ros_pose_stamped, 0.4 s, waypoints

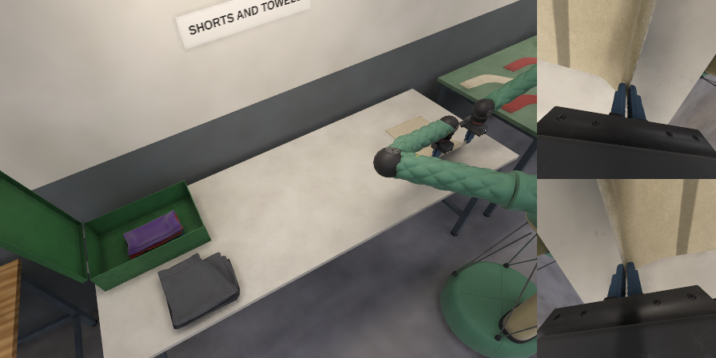R 624 -105 84, 1 1 -100, 100 1 1, 6. L 621 120 83, 0 0 -100, -100 -1 0, 6. Base. Camera -95 1289 1317, 63 -22 -75, -44 -89 -11
right_pose: {position: {x: 0.6237, y: -0.1050, z: 0.0837}, orientation: {x: -0.703, y: -0.711, z: -0.006, w: 0.000}}
right_gripper: {position: 0.0056}
left_pose: {position: {x: 0.6214, y: 0.1202, z: 0.0834}, orientation: {x: -0.710, y: 0.704, z: 0.000, w: 0.002}}
left_gripper: {position: 0.0057}
base: {forward: 0.0000, left: 0.0000, turn_left: 0.000}

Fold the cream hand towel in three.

right_pose: {position: {x: 0.6217, y: -0.1058, z: 0.0818}, orientation: {x: -0.703, y: -0.711, z: -0.003, w: 0.000}}
right_gripper: {position: 0.0070}
left_pose: {position: {x: 0.6191, y: 0.1212, z: 0.0813}, orientation: {x: -0.710, y: 0.704, z: 0.003, w: 0.002}}
left_gripper: {position: 0.0073}
